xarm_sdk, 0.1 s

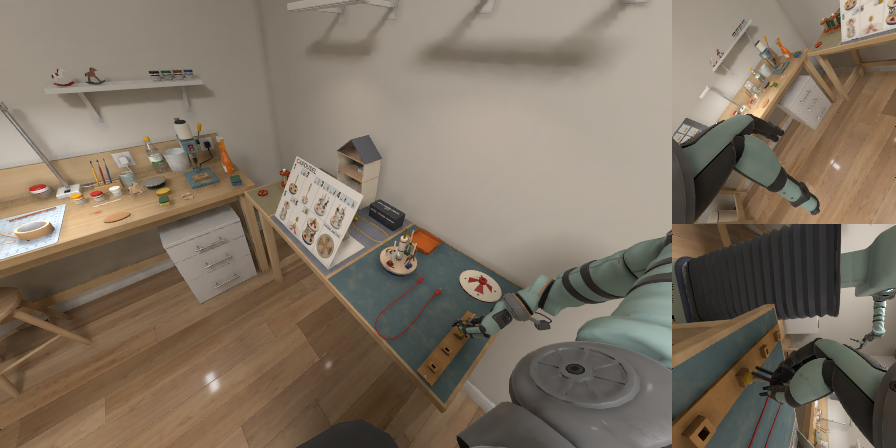R 225 -488 65, 53 21 -82, -29 95 6, 10, tips 13 28 105, 18 51 105, 3 50 105. L 420 414 325, 0 0 -100, -100 0 0, 81, tips 13 10 103, 18 -89 104, 3 -90 105. Base. Camera 95 -36 653, 71 -33 -63, -40 -91 2
right.set_servo_cartesian([225.4, -487.8, 64.5, 175.9, 35.0, -165.3])
right.set_gripper_position(109)
right.move_thumb(12.7, 27.7, 104.6)
right.move_index(18.0, 51.3, 105.4)
right.move_middle(3.5, 50.0, 105.4)
left.set_servo_cartesian([420.2, 414.4, 325.0, -180.0, 0.1, -90.1])
left.set_gripper_position(850)
left.move_thumb(12.8, 10.4, 103.3)
left.move_index(17.8, -89.1, 104.2)
left.move_middle(3.5, -89.6, 105.2)
base.move(0.0, 0.0, 0.0)

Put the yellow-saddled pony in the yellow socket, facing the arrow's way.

right.set_servo_cartesian([225.5, -487.8, 64.9, 175.9, 35.0, -165.3])
right.set_gripper_position(12)
right.move_thumb(12.7, 32.7, 104.6)
right.move_index(18.0, 46.3, 105.4)
right.move_middle(3.5, 44.5, 105.4)
left.set_servo_cartesian([420.4, 414.2, 325.0, -179.9, 0.1, -90.1])
base.move(-0.1, 0.0, 0.0)
